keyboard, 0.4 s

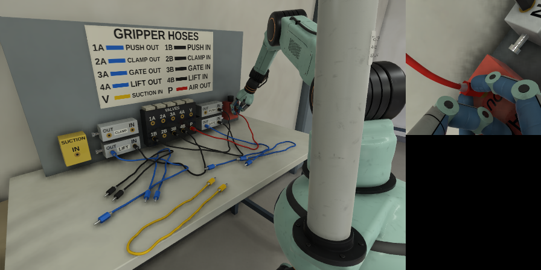R 183 330 1147, -35 87 34, -60 -49 63, 19, tips 0 28 100, 13 -2 141, -11 -4 141. Base. Camera 413, 0 37 93, 100 1 0

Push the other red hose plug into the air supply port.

> z7 index 26 4 7 middle -24 2 7
